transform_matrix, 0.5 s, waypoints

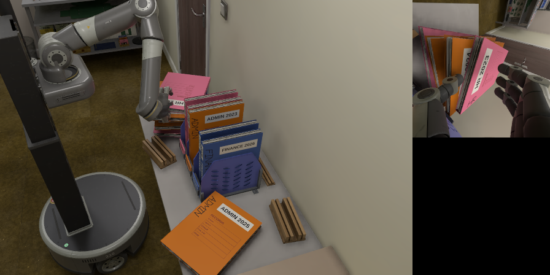R 458 -112 204, 52 67 -53, 13 56 82, 72, tips 0 -52 176, 30 44 178, 0 44 178, -30 44 178. Base. Camera -15 -1356 1181, 36 65 -67, 88 -48 1
matrix: -0.845 0.129 0.519 0.458 0.494 0.557 0.667 -0.112 -0.203 0.820 -0.535 0.204; gripper: 0.072; thumb: 0.000 -0.052 0.176; index: 0.030 0.044 0.178; middle: 0.000 0.044 0.178; ring: -0.030 0.044 0.178
base: 0.000 0.000 0.000

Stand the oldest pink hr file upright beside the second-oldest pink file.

matrix: -0.860 -0.238 0.451 0.441 0.230 0.609 0.759 -0.093 -0.455 0.757 -0.469 0.225; gripper: 0.102; thumb: 0.000 -0.074 0.174; index: 0.030 0.051 0.178; middle: 0.000 0.051 0.178; ring: -0.030 0.051 0.178
base: 0.000 0.000 -0.001
